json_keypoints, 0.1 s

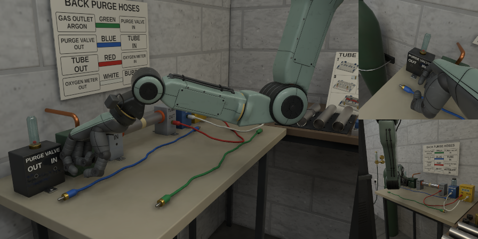R 418 488 895, -9 36 -93, 97 26 0, 10, tips 22 36 129, 23 77 131, 8 53 89, -14 48 79. Base. Camera -215 832 1207, 66 -71 -25, -73 -68 -1
{"arm": {"points": [429.0, 444.4, 1006.6, 403.6, 483.9, 895.2, 432.2, 491.5, 895.3], "thumb": [22.1, 36.3, 128.5], "index": [23.4, 77.2, 130.7], "middle": [8.2, 52.8, 89.3], "ring": [-13.6, 48.4, 79.4]}, "base": [0.0, 0.0, 0.000]}

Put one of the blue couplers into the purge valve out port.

{"arm": {"points": [426.6, 452.5, 1001.3, 401.8, 493.1, 890.1, 430.8, 499.9, 890.1], "thumb": [22.1, 36.2, 128.5], "index": [22.8, 77.0, 130.8], "middle": [8.2, 52.9, 89.4], "ring": [-13.6, 48.4, 79.5]}, "base": [0.3, 0.0, 0.000]}
